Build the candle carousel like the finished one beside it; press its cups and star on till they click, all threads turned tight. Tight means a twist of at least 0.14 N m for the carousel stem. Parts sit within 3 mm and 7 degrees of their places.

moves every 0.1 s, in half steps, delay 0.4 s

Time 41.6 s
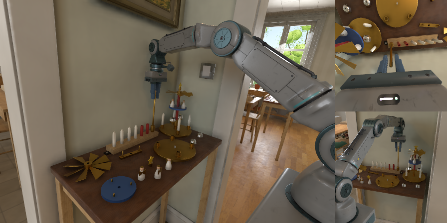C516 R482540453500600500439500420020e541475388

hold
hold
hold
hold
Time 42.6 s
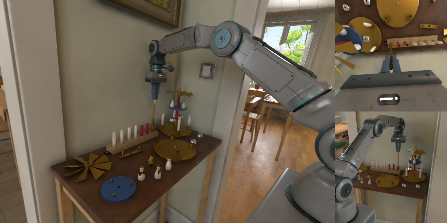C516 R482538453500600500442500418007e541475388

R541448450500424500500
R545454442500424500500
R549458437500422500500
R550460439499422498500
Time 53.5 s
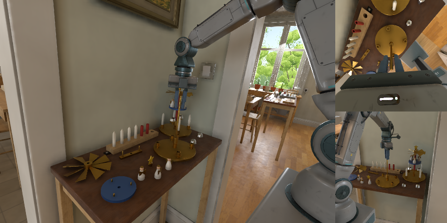C516 R510539418500600500599500513017e573443368

hold
R500500500500504500500
R500500500500530500500
R500500500500560500500
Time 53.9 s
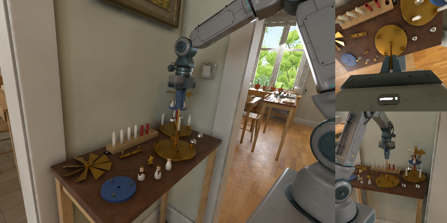C516 R510539418500600500578500563007e575443371

R500500500500590500500
R500500500500608500500
R500500500500616500500
R500500500500616500500
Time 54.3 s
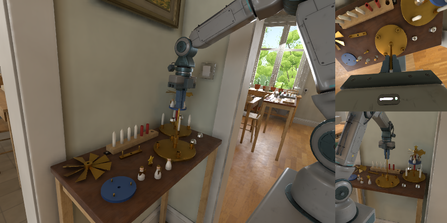C516 R510539418500600500580500560007e575443371

R500500500500616500500
R500500500500618500500
R500500500500618500500
R500500500500618500500
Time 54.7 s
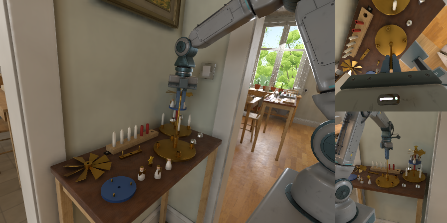C516 R510539418500600500600500493007e572443368

R500500500500618500500
R500500500500618500500
R500500500500618500500
R500500500500618500500
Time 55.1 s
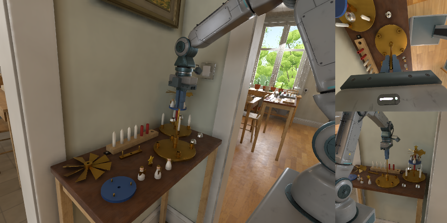C516 R510539418500600500563500422007e569442364

R500500500500618500500
R500500500500616500500
R500500500500618500500
R500500500500618500500
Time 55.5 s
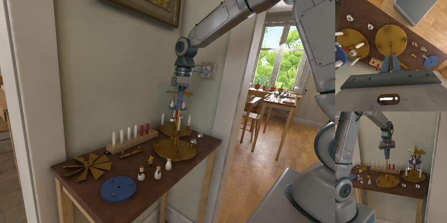C516 R510539418500600500485500401007e566442362

R500500500500618500500
R500500500500616500500
R500500500500618500500
R500500500500618500500
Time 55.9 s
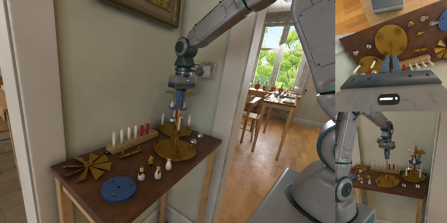C516 R510539418500600500417500444007e563442359

R500500500500618500500
R500500500500618500500
R500500500500618500500
R500500500500618500500
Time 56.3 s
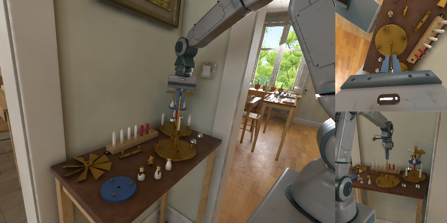C516 R510539419500600500403500523007e560442357

R500500500500616500500
R500500500500616500500
R500500500500618500500e475508478
R500500500500616500500
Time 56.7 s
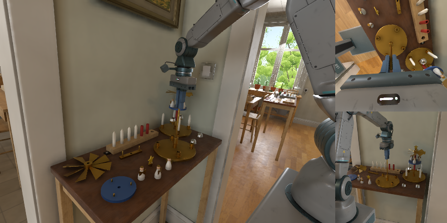C516 R510539418500600500451500587007e557443354

R500500500500602500500
R500500500500582500500
R500500500500548500500
hold
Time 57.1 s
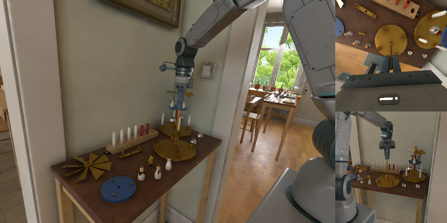C516 R510539418500600500521500598007e553444350

R500500500
R500500500500500500500
hold
R500500500500500500510
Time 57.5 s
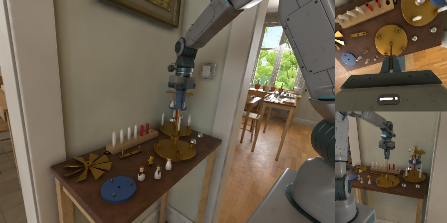C516 R510539418500600500578500563007e549445348

hold
hold
hold
R500500500500496500500
R500500500500470500500
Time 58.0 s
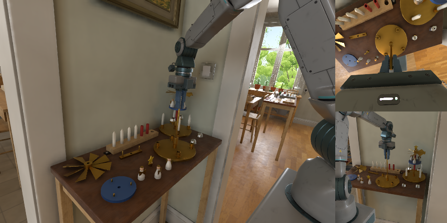C516 R510539418500600500579500562018e549445348

R500500500500440500500
R501500502500410500500
R501500502500394500500
R500500500500384500500
R500498500500382500500
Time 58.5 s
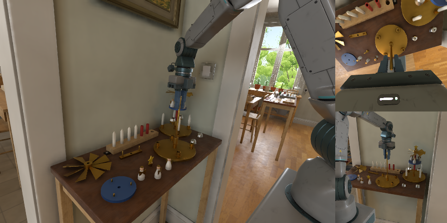C516 R510539418500600500574500567017e549445348

R500500500500382500500
R500500500500384500500
R500500500500384500500
R500498500500382500500
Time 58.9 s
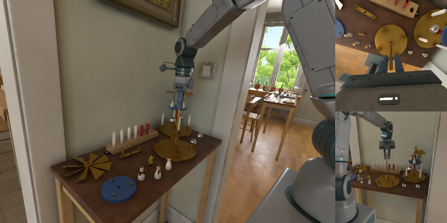C516 R510539418500600500513500599017e553444351

R500500500500382500500
R500500500500382500500
R500500500500382500500
R500500500499382498500
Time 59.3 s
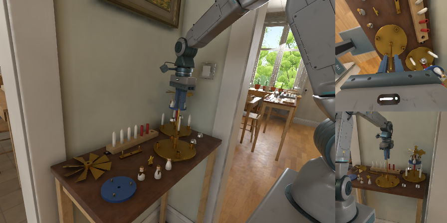C516 R510539418500600500436500577017e557443354

R500500500499382498500
R500500500500382500500
R500500500500384500500
R502500499500384500500
